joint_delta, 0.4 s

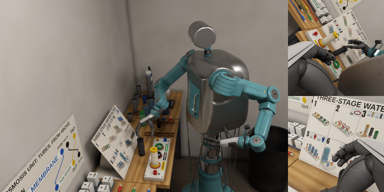R joints 48 22 -82 109 3 -70 116, 437 38 163, 15 55 -82, 97 -25 0, 64, tips 15 7 125, 24 86 125, 6 86 125. L joints -66 -13 37 121 118 -82 -12, 63 203 218, 24 -97 3, -91 -22 34, 96, tips 15 12 123, 21 -106 124, 4 -106 125. Torso joints 419. Base. Camera 556 1287 1017, -10 -90 -42, -98 15 -9

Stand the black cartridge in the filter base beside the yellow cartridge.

R509624503490547661457501t500500500i500500500m500501500 L501501500498500500500500t500500500 T501 B500500500
